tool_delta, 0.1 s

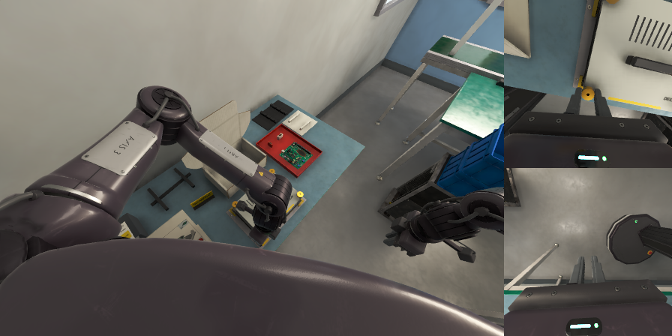R 436 610 113, -1 100 0, -63 -1 -77, 12. L 40 661 144, 0 100 0, 61 0 79, 23. Base. Head 10 58. Camera 741, 0 85 53, 100 0 0

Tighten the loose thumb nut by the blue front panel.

R500500500 L500501499500500551490 B500500500 E500500
